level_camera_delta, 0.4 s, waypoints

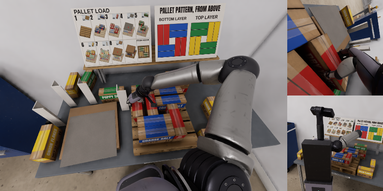R -37 556 362, 16 96 25, -97 20 -12, 51, tips 13 7 105, 18 70 105, 3 70 105, -11 71 102. Base. Head -23 53. Camera 729, 0 80 60, 100 0 0

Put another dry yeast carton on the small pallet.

R499492499500500500501t500499500i500501500m500501500r500502500 B500500500
